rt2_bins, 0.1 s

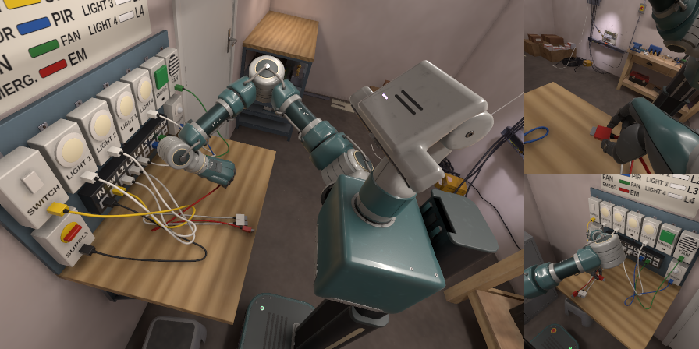R 394 -233 139, -2 -39 -92, -98 -17 9, 7, tips 15 30 124, 17 62 126, 6 43 66, -10 41 58, -21 40 53. Base. Camera 253 312 738, 3 -71 -71, -97 -19 15

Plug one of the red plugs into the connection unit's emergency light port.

0 136 115 135 123 120 153 255 128 128 128 128 128 128 128 128 128 128 128 128 128 128 128 128 128 128
